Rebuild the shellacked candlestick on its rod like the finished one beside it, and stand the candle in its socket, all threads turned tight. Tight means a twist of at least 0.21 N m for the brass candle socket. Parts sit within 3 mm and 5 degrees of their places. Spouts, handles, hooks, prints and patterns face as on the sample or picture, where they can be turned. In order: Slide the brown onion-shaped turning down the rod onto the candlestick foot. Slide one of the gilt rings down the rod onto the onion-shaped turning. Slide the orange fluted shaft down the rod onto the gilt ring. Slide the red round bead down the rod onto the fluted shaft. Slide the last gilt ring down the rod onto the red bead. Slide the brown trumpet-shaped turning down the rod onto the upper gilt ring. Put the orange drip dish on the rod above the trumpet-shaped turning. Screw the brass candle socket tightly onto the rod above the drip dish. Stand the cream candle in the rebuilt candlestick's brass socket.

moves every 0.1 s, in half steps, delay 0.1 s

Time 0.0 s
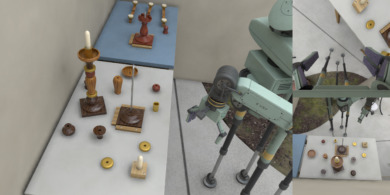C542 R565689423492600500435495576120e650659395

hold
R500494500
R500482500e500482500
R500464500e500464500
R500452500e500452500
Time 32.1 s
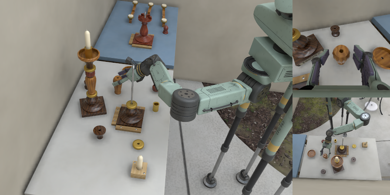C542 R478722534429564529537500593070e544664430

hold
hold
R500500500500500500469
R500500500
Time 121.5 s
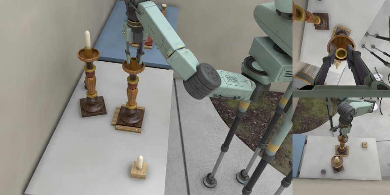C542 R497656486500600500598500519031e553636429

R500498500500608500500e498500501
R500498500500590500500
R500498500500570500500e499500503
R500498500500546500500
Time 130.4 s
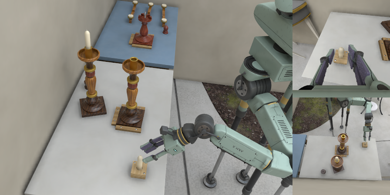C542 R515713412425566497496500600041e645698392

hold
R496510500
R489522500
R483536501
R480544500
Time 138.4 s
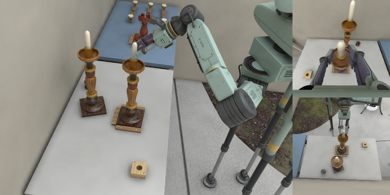C542 R502646486425566506508500600043e577640404

R588494493
R590492492
R584494493e531502485
R571496494e523504488
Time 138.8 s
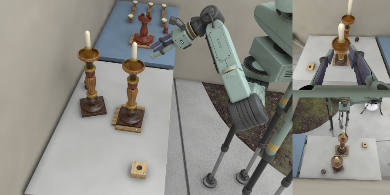C542 R520645484424565506508500600043e585640400

R552498495
R533498497
R515500500
R504500500
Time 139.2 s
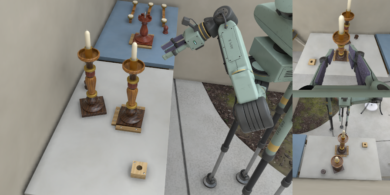C542 R529644483425565506508500600043e589640398

hold
hold
hold
hold
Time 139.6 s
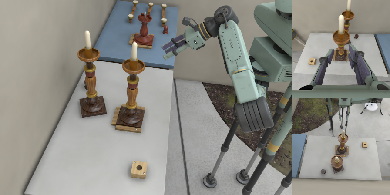C542 R530644483425566506508500600043e589640398

hold
hold
hold
hold
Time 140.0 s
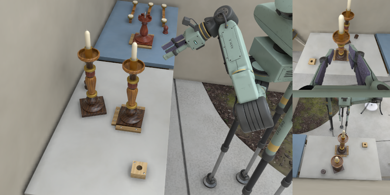C542 R530644483425566506508500600043e589640398

done
